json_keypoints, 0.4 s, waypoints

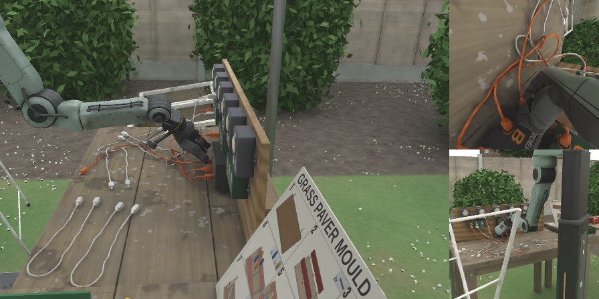R 675 -346 37, 49 -60 -64, 50 79 -35, 2, tips 21 40 129, 24 68 132, 8 54 76, -13 52 67. Base. Camera -85 -1376 613, 58 72 -38, 79 -62 3
{"arm": {"points": [616.1, -274.2, 113.4, 669.1, -354.4, 40.7, 680.3, -336.9, 32.9], "thumb": [21.1, 39.6, 128.8], "index": [24.4, 67.8, 132.1], "middle": [8.0, 54.0, 75.7], "ring": [-13.5, 51.7, 67.4]}, "base": [0.0, 0.0, 0.000]}

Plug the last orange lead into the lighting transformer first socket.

{"arm": {"points": [617.5, -274.7, 112.4, 671.0, -354.0, 39.3, 681.1, -338.1, 32.1], "thumb": [26.2, 67.6, 112.8], "index": [30.6, 41.7, 113.1], "middle": [8.0, 54.0, 75.8], "ring": [-13.5, 51.7, 67.5]}}
